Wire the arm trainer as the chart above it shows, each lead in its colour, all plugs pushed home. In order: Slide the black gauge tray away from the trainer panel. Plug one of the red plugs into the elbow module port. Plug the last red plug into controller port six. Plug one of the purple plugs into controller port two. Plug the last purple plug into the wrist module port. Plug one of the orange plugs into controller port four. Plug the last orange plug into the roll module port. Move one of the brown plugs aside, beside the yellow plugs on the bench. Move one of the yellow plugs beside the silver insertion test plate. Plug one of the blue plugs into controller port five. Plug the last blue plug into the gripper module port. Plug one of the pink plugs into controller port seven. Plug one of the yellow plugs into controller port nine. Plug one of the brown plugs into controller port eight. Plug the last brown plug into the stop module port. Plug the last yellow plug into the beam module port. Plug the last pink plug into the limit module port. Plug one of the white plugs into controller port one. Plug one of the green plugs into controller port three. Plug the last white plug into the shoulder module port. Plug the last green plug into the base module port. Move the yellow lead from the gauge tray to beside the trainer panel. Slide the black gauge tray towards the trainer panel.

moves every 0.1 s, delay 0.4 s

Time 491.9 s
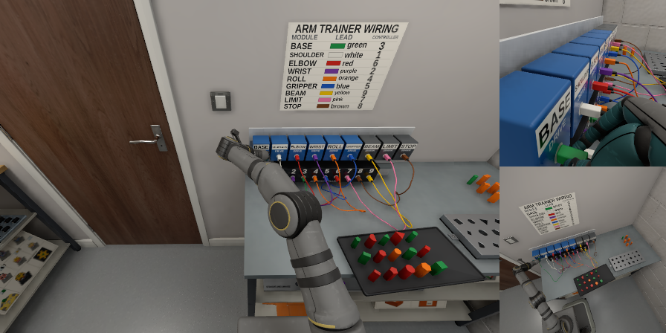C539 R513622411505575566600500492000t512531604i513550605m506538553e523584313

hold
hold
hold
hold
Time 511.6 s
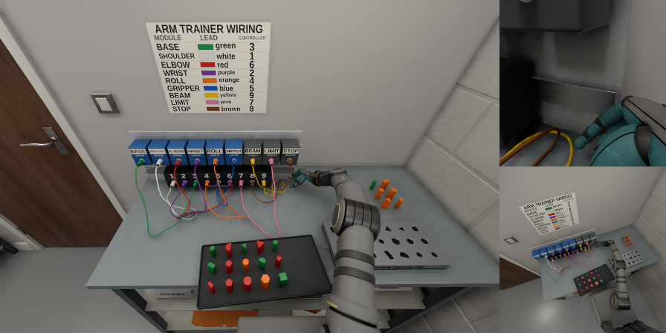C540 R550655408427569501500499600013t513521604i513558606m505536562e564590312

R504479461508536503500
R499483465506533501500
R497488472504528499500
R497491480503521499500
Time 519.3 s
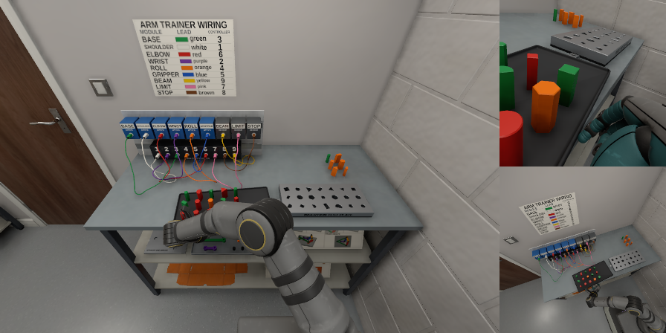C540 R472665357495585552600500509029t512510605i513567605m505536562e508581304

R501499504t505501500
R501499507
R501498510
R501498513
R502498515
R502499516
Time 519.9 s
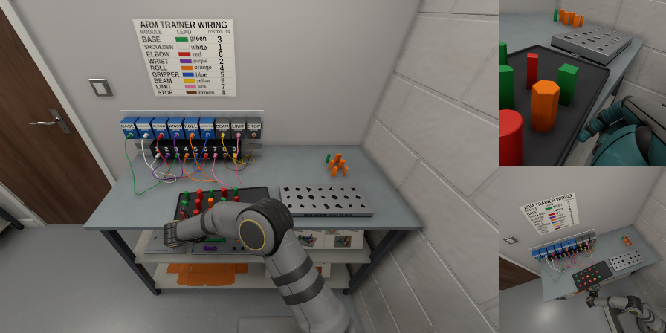C540 R472665358495585552600500509029t512511605i513568605m505536562e508582304

R502499516
R501499516
R501499517
R501499517t504502500
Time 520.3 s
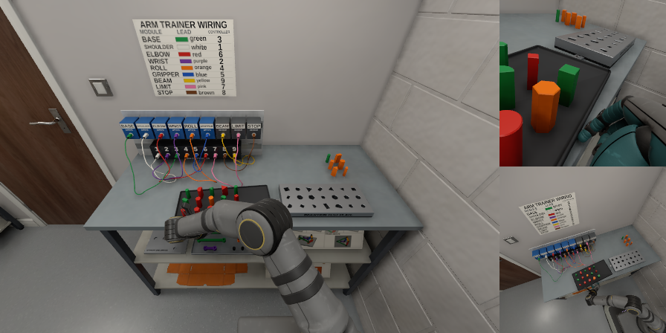C540 R472664361495585552600500509029t512511605i513568605m505536562e508583305

R501499515i500499500
R501499515
R501499512
R501499509
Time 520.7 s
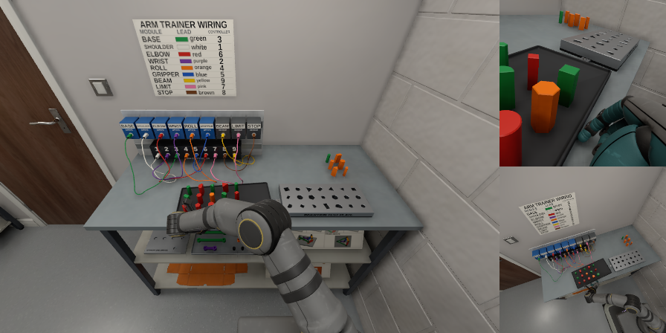C540 R472664366495585552600500509029t513511605i513568605m505536562e507585306

hold
hold
hold
R502492496t501504500i500497500
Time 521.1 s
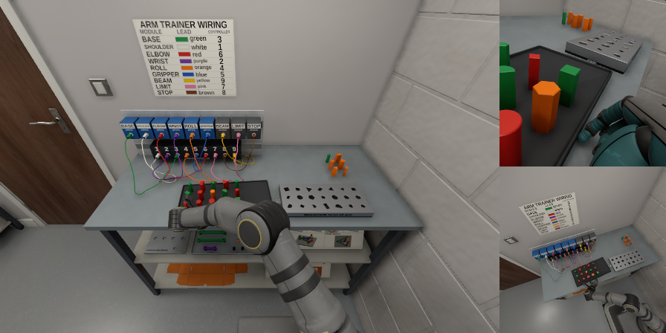C540 R472664370495585552600500509029t513511605i513568605m505536562e507587307

R503483491499500500500t500509500i500491500
R506467488496500500500t499503500i500497500
R511455488492501500500t500506499i501494499m500500499
R521446494487502501500t500510498i501490498m500500497
R532446500483503502500t500504500i500496500m500501500
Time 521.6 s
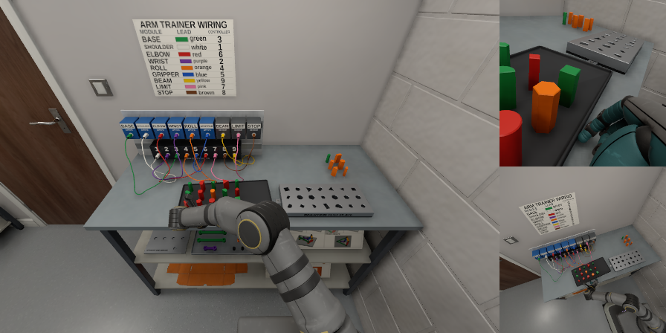C540 R472663369495585553600500509026t514513605i513566605m505536562e508585306

R543452508481503502500t499499501i499501501m500500501
R547461512482503502500t500502500i500498500m500500501
R544473513485502502500t499500500i500500501m500500501
R536482512488502501500t500505499i500495499m500500499
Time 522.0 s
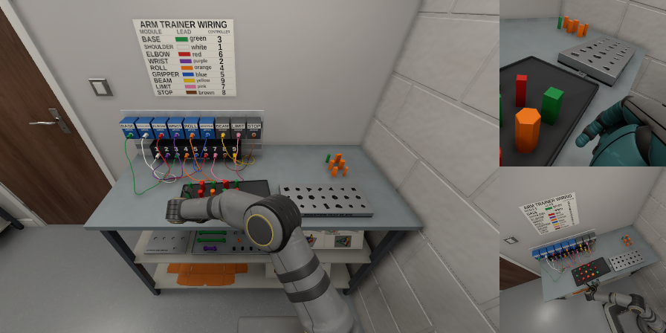C540 R476650366495589545600502508012t513522604i513556604m505536561e515576303

R523490508t500499500i500501500m500500501
hold
Rm500500501
R502500500
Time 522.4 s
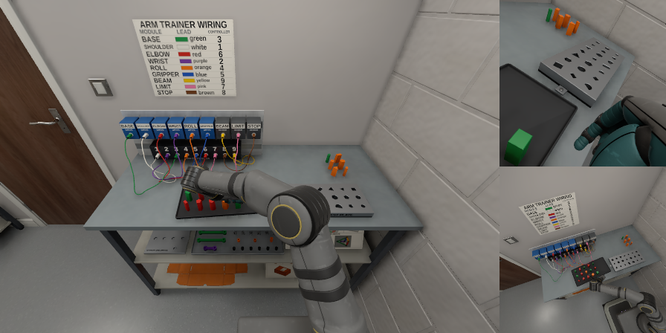C540 R490637368494596527600505504012t513522604i513557605m505537562e524571302

hold
R501500500
B501502500
B503507500
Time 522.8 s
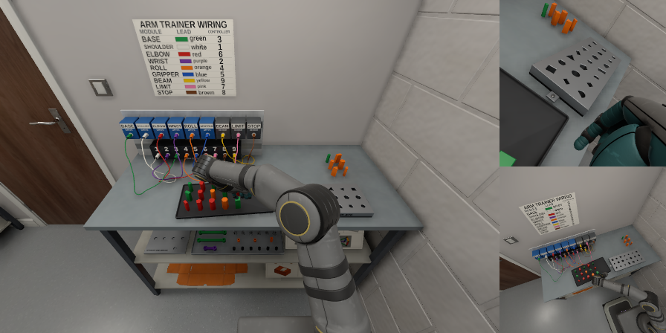C540 R494636370494597522600506503013t513522604i513557605m505537563e525571303

B507515500
B511524500
B515533500
B518541500
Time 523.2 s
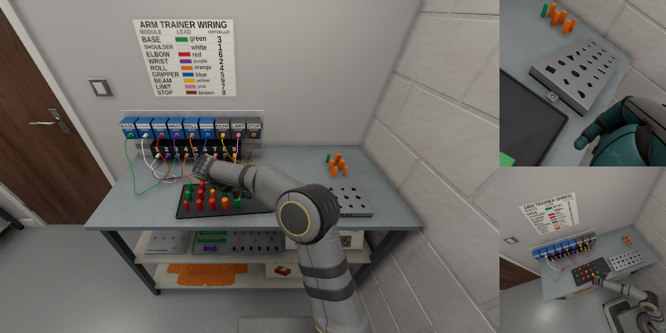C540 R494636370494597523600506503013t513522604i513557605m505537563e525571303

B521548500
B524553500
B526558500
B528563499
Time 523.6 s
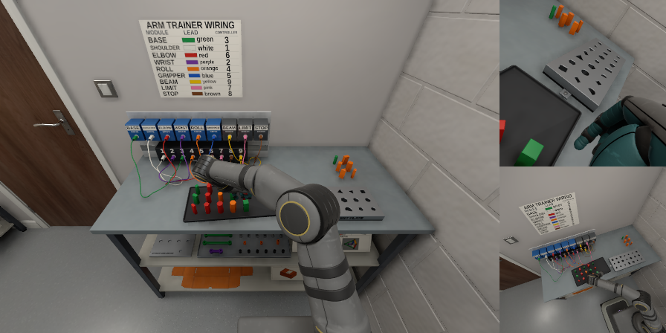C540 R494636370494597523600506503013t513522604i513557605m505537563e525571303

B530567499
B531569500
B531569500
B531568500
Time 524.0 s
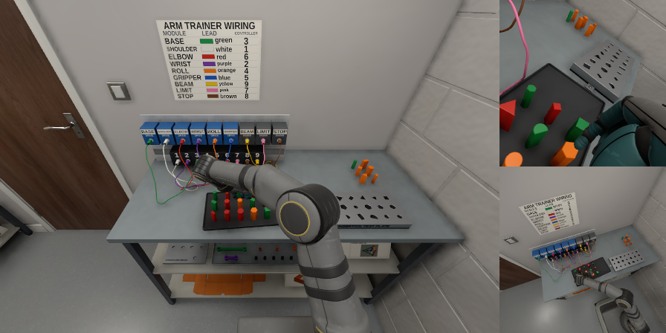C540 R494636370494597523600506503013t513522604i513557605m505537563e525571303

B530567500
B529565500
B527562499
B526557500
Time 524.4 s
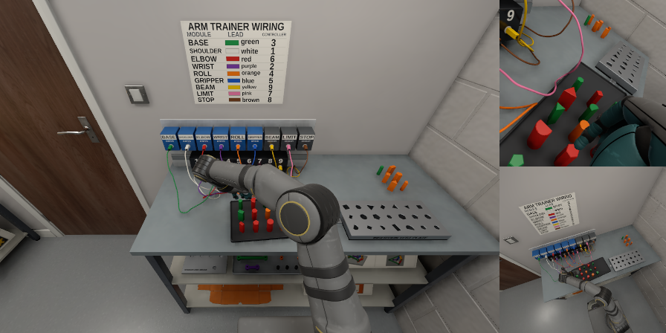C540 R494636370494597522600506503013t513521604i513557605m505537563e529571301

B523551500
B520545500
B516538499
B513530500
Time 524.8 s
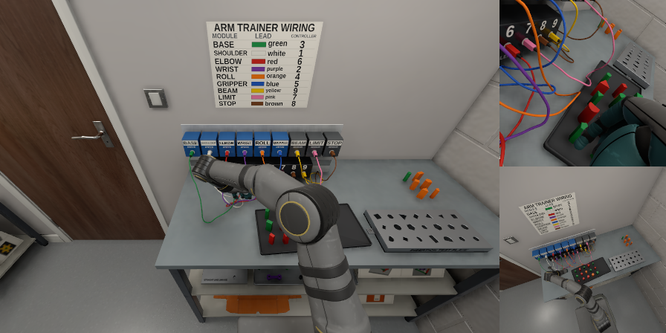C540 R494636370494597522600505503013t513521604i513557605m505537563e526571303

B510521500
B506512500
hold
hold
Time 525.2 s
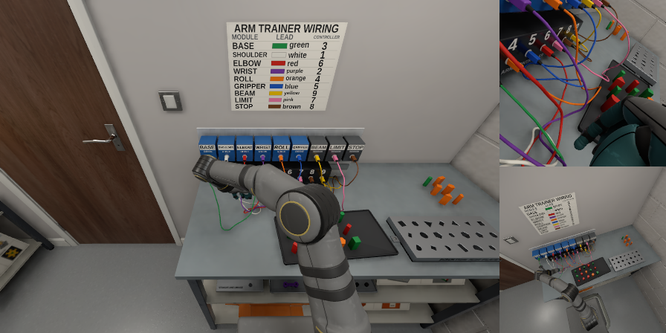C540 R494636370494597522600505503013t513521604i513557605m505537563e526570303

hold
hold
R499492491503500500500
R497483480506500500500
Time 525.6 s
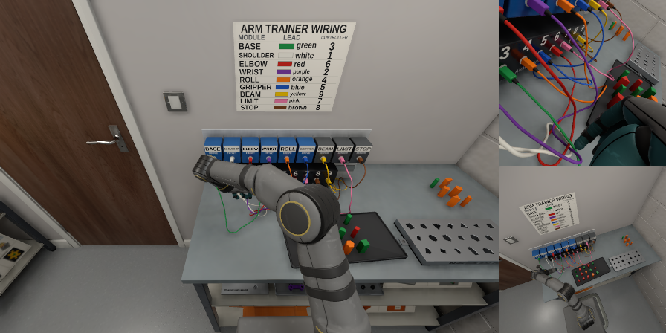C540 R494636370494597522600506503013t513521604i513557605m505537563e526570303

R493470466510499499500
R488462456513498499500
R482458451516497499500
R478456450518497499500
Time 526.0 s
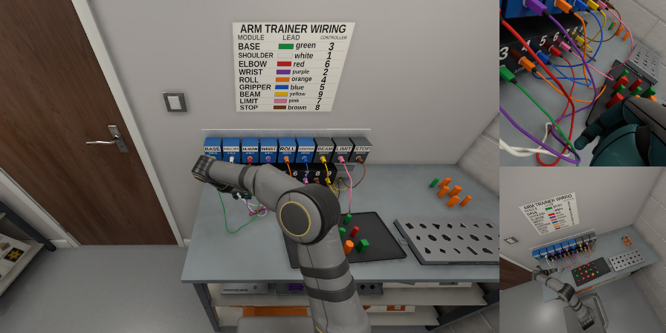C540 R493634367494597525600505504013t513521604i513557605m505537563e526568300

R473457452520496499500
R470460456520495499500
R472467464517495499500
R477475473513496500500
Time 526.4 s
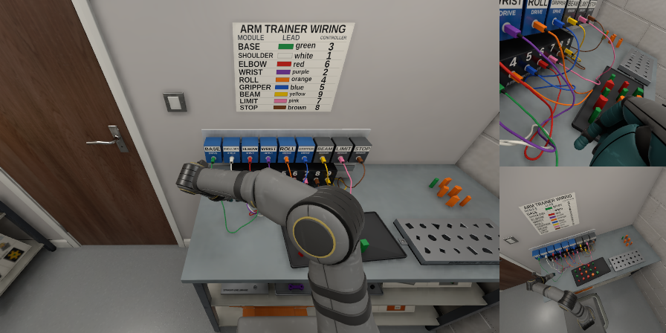C540 R489623355494592538600504507013t513521604i513557605m505537563e527561291

R486485485508498500500
R494493493
hold
hold
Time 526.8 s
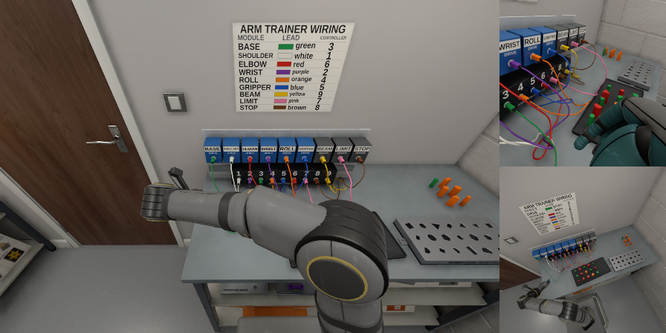C540 R479610342492582557599500513013t513521604i513557605m505537563e526555278

hold
hold
hold
hold
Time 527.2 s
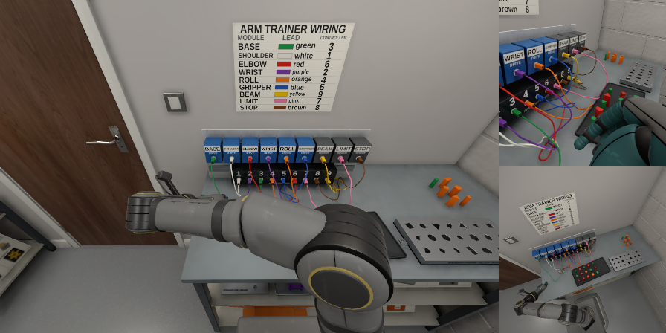C540 R477607339492579561599500514013t513521604i513557605m505537563e525555276

hold
hold
hold
hold
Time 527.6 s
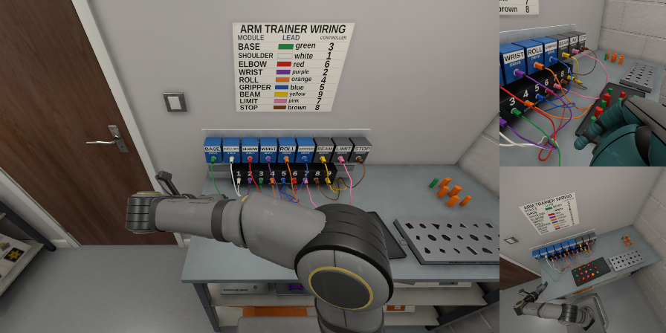C540 R477607339492579561599500514013t513521604i513557605m505537563e525555276

hold
hold
hold
hold
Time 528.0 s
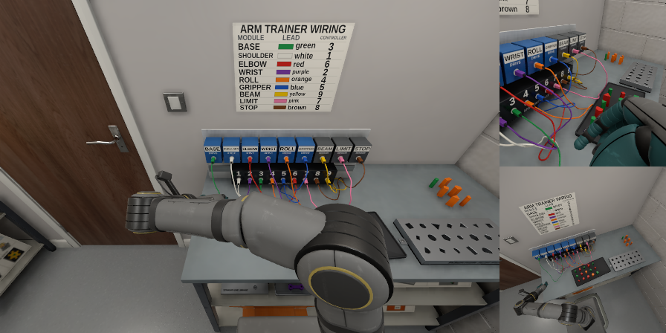C540 R477607339492579561599500514013t513521604i513557605m505537563e525555276

done
